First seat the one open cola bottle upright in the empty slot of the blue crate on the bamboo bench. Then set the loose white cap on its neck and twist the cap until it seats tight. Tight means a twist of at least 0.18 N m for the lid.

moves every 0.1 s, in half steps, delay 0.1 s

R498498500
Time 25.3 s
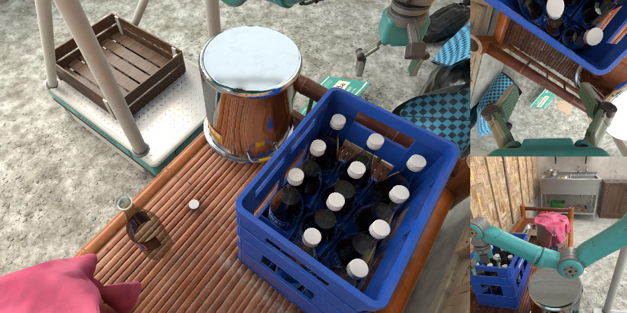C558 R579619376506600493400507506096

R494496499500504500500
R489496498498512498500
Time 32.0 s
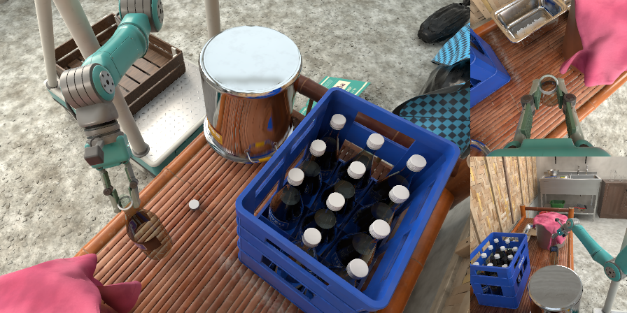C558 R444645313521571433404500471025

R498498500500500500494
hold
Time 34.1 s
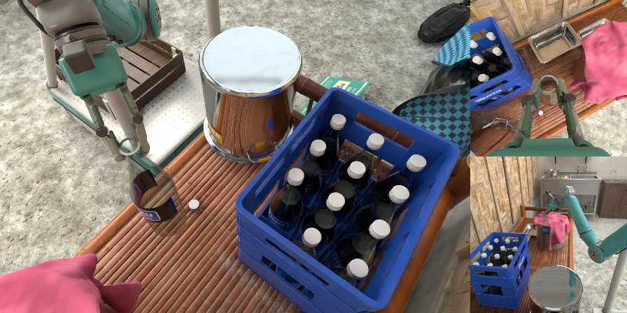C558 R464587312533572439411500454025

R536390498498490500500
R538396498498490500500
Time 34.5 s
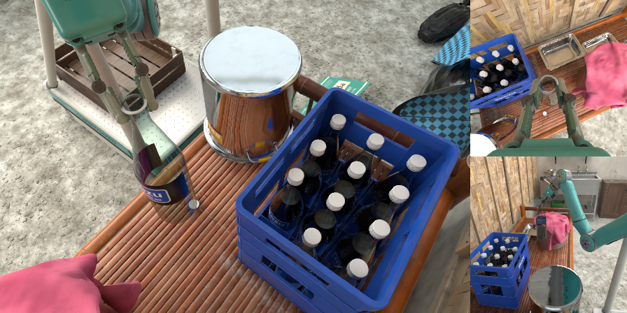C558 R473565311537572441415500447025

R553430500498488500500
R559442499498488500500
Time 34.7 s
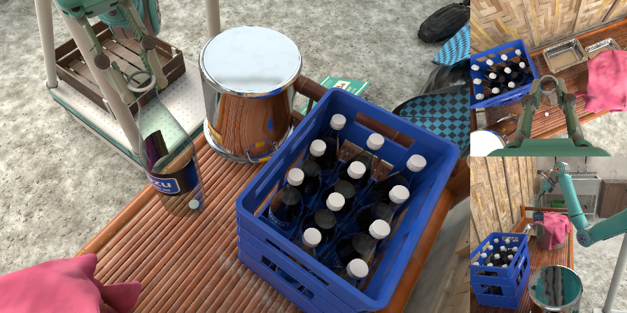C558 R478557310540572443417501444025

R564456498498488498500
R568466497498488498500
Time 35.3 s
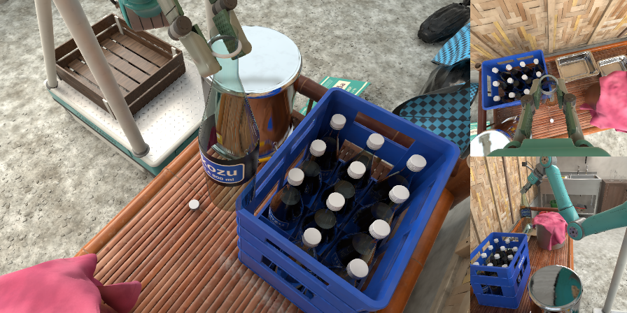C558 R502549309548572449427500432025

R562498498498490500500
R555498499500492500500
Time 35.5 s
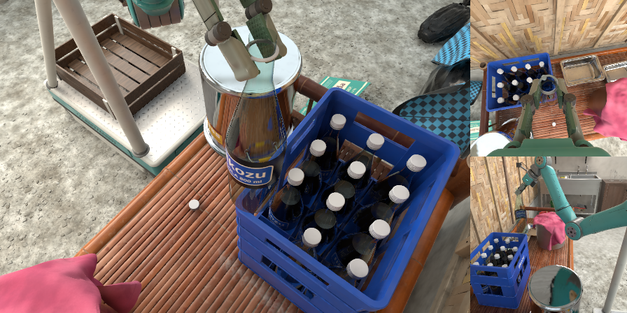C558 R512550308550571451430500428025

R541498502500492498500
R531496501500494498500
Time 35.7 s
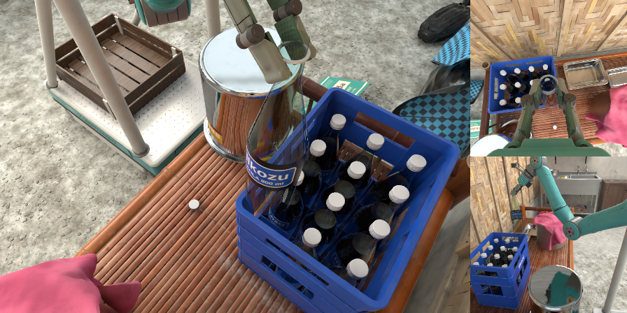C558 R516550308551571453432500427025

R520494501498496500500
R512496502
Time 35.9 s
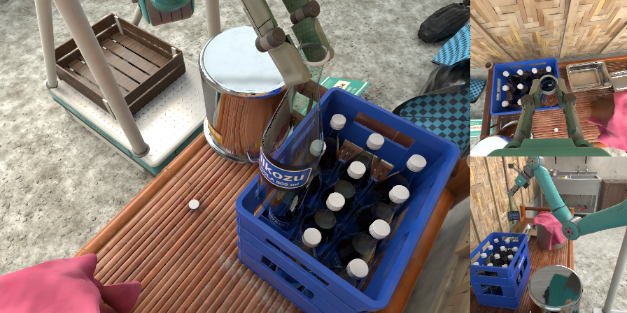C558 R519550307553571454434501425025

R505494503
hold
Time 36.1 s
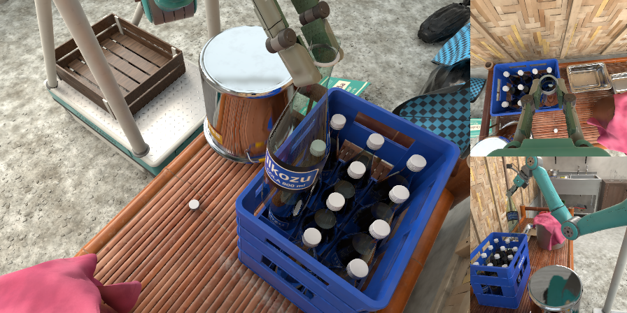C558 R520551307553571453434500425025

R498494502
hold
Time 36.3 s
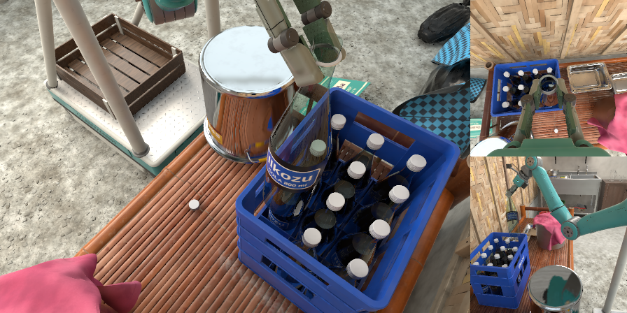C558 R520550307553571453434500425025

R498496502500498498500
R499500504500496498500
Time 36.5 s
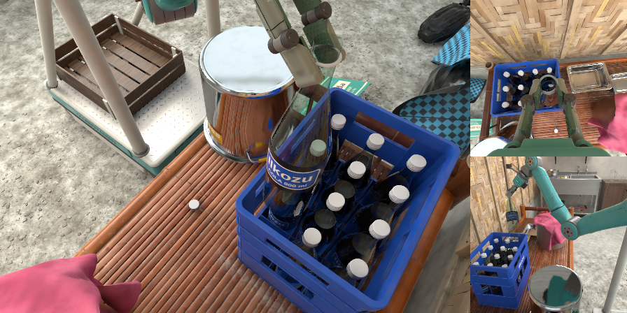C558 R521551307553571454434500425025

R496508503500494500500
R497520505500486502500
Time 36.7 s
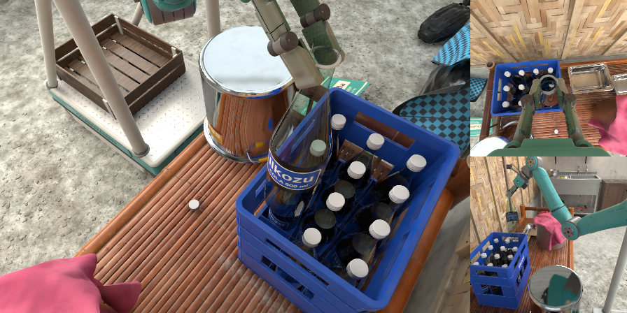C558 R520552307554571455436500423025

R495532505500480500500
R492542503500476500500
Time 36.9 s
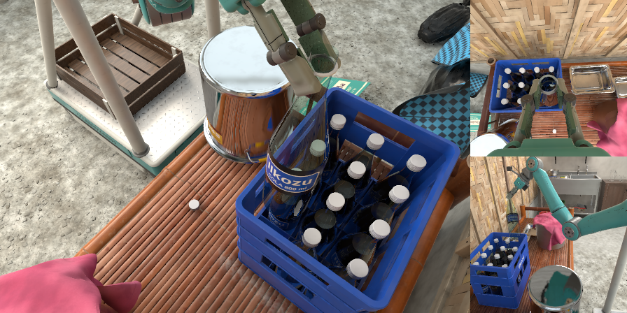C558 R520556308557571459442500419025

R492548503500472500500
R492550503499470504500
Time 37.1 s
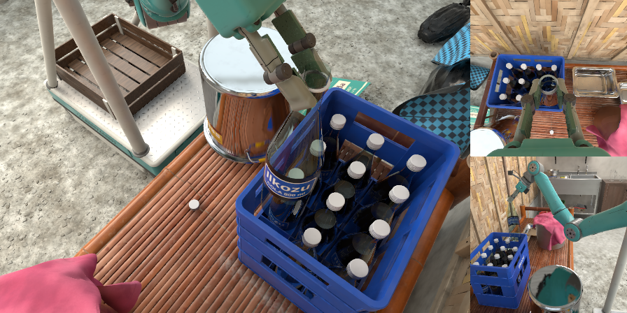C558 R520562308561571466451500413025

R494552503499472508500
R494554503502472512500
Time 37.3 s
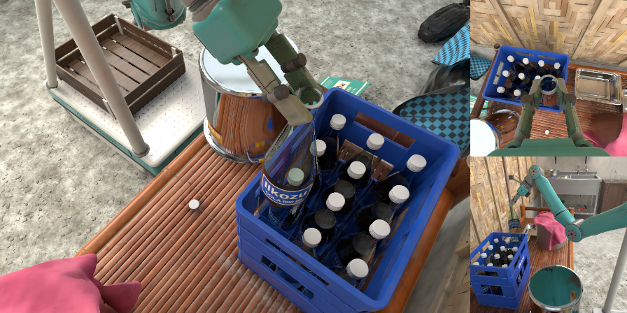C558 R519568308562573472461498408025

R494554503502472514500
R494552501501472516500
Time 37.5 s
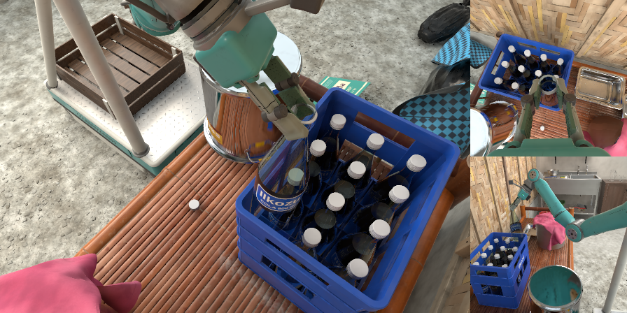C558 R519575308561577480471497404025

R496552501501472516500
R496552501503472516500
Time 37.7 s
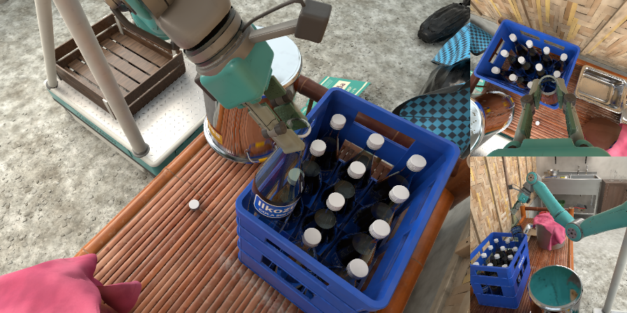C558 R518582307558580486482496402025

R496552501503472516500
R494552501503472516500
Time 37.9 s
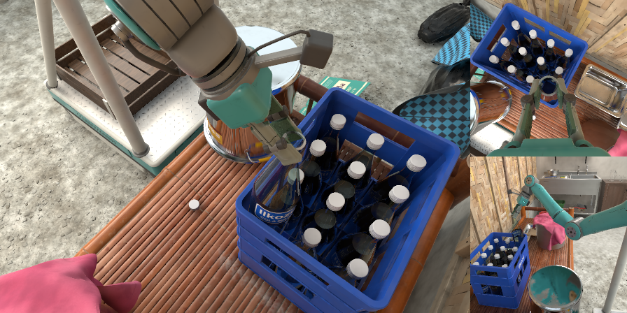C558 R518588307554584494493497400025

R494552501504472514500
R496552501504478514500
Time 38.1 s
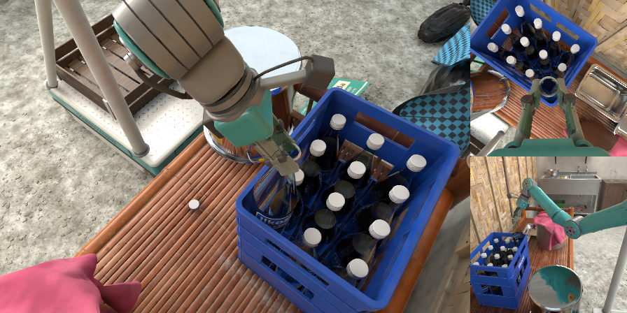C558 R518595307550587501504498400025

R498552500503484516500
R498552502499490518500
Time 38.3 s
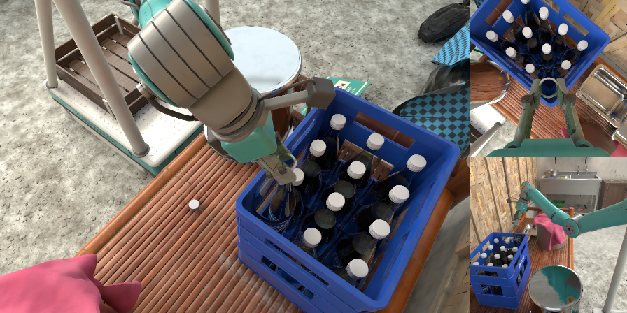C558 R518601307545589505511500401025

R498552502499496520500
R500554502497500521500
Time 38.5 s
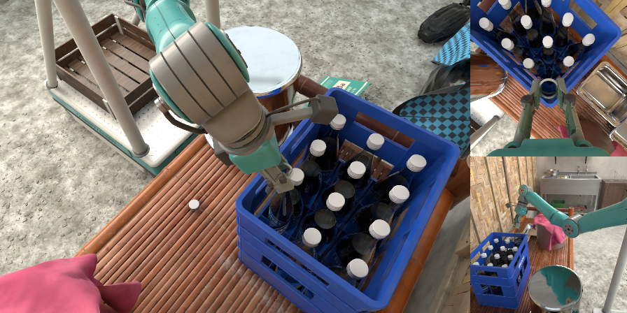C558 R518608307538592505513500401025

R500554502498500523500
R501556504496500527500
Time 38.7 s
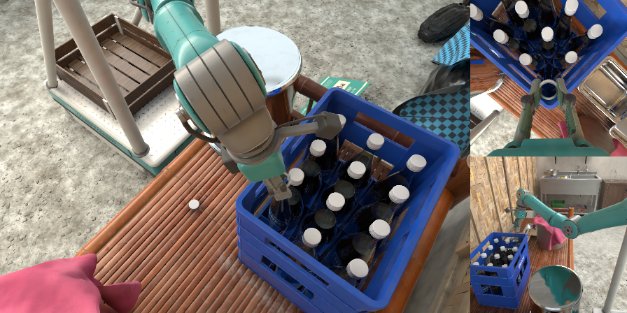C558 R518615307530595504513500401025

R503556504497500529500
R501558504497500531500
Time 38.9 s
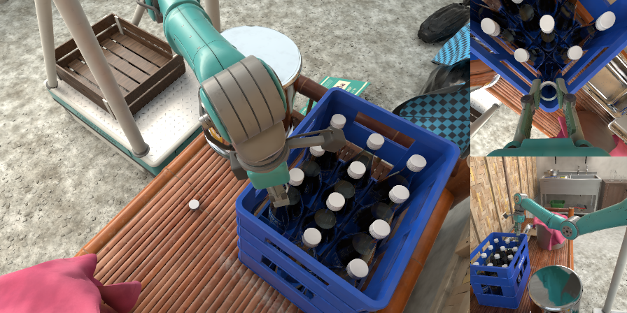C558 R518622307520598502513500401025

R500556502497500529500
R500550502497500521500
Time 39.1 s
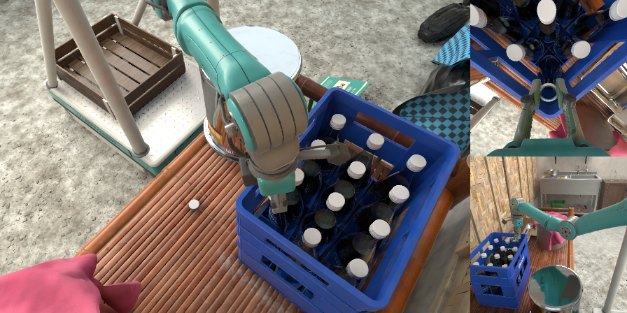C558 R518629307509600501513500401025

R500542502498500511500
R498536502498502500500
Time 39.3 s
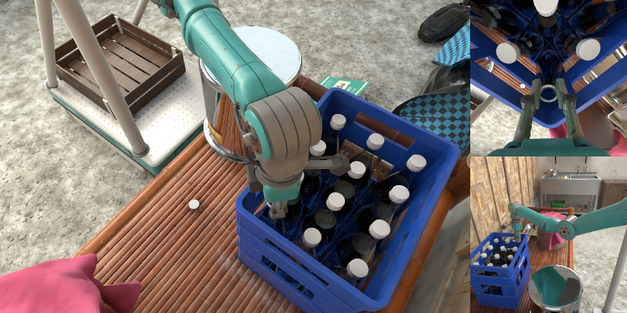C558 R518635307505600501513500401025

R496530503501502494500
R496524503501500492500
